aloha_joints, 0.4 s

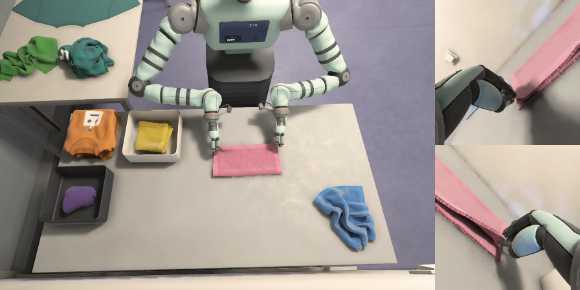R joints 54 51 -71 125 20 -100 122, 501 -124 787, 45 1 -89, 89 1 45, 0, tips 14 36 102, 18 48 105, 4 49 105. L joints 35 44 -53 127 13 -96 103, 489 133 785, 44 0 -90, -90 -1 -44, 0, tips 11 -40 101, 17 -44 103, 4 -47 104. Torso joints 176. Base. Camera 962 -99 1797, -42 -2 -91, 2 100 -3
[0.618, 0.759, -0.922, 2.220, 0.220, -1.676, 1.802, 0.00, 0.011, -0.040, 0.101, 0.017, -0.044, 0.103, 0.004, -0.047, 0.104, 0.935, 0.883, -1.245, 2.190, 0.345, -1.739, 2.128, 0.00, 0.014, 0.036, 0.102, 0.018, 0.048, 0.105, 0.004, 0.049, 0.105, 0.176, 0.000, 0.000, 0.000]

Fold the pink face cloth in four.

[0.613, 0.764, -0.910, 2.236, 0.247, -1.692, 1.793, 0.18, 0.013, -0.024, 0.104, 0.017, -0.054, 0.105, 0.003, -0.055, 0.105, 0.931, 0.892, -1.230, 2.212, 0.381, -1.753, 2.120, 0.21, 0.013, 0.022, 0.105, 0.018, 0.056, 0.106, 0.004, 0.056, 0.106, 0.176, 0.000, 0.000, 0.000]
